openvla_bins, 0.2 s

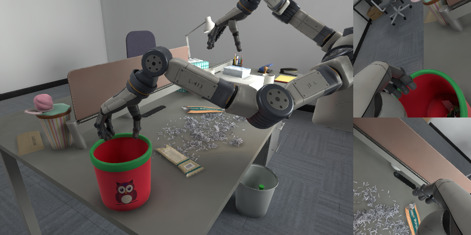R 176 -262 868, 0 91 41, -83 -23 51, 96, tips 15 -12 123, 21 106 124, 4 106 125, -13 107 122, -28 104 102. L -142 42 616, 0 91 42, 99 7 -15, 50, tips 15 -14 125, 21 -79 126, 4 -79 125, -13 -80 122, -27 -82 109. Camera 496, 0 -91 -41

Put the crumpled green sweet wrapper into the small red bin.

128 128 128 128 128 128 255 128 128 128 128 128 128 128 128 128 128 128 128 128 128 128 141 112 101 128 128 128 133 128 128 128 128 128 128 128 128 128 128 128 128 128 128 128
